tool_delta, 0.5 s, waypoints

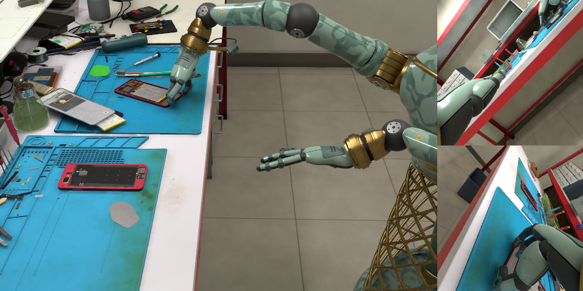R -99 637 1160, -21 97 11, -46 0 -89, 23, tips 14 15 90, 13 64 91, 5 36 63. L 141 658 861, -43 90 -1, 90 43 1, 24, tips 47 -87 62, 22 -121 81, 4 -127 89. Camera 1401, -1 55 84, 100 1 0

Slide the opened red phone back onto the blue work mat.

R490490503498496490501t499499500i500500501m500500499 L500500499501501500499t500500500i500500500m500497496
